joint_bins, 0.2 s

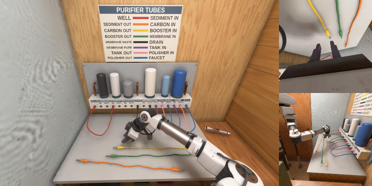R joints 61 81 -86 111 100 -66 -33, 727 83 79, 11 56 -82, -98 17 -2, 32. Torso joints 659. Base. Head 0 28. Camera 261 0 619, 88 0 -47, 0 -100 0

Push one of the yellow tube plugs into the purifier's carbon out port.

126 124 124 129 126 129 125 73 128 128 128 128 128 128
